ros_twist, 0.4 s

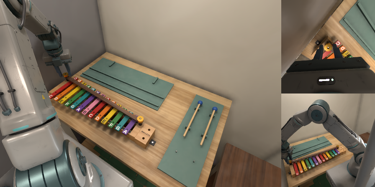R 394 440 910, 0 -1 -100, 74 -67 1, 33. Camera 67 -213 1436, 58 36 -73, 53 -85 1

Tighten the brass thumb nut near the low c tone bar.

twist: {linear: {x: 0.001, y: 0.001, z: 0.000}, angular: {x: 0.00, y: 0.02, z: 2.10}}
gripper: {position: 0.033}
